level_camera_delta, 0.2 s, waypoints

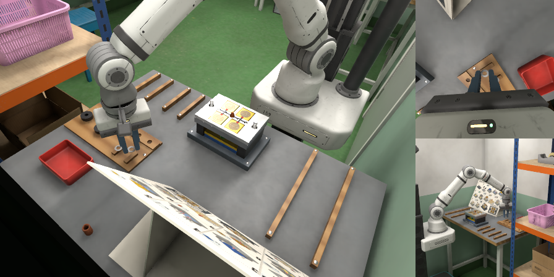R -163 491 413, 0 100 0, -91 0 -42, 18. Camera 545, 4 74 67, 100 -6 0

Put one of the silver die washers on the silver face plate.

R517483510500500500482
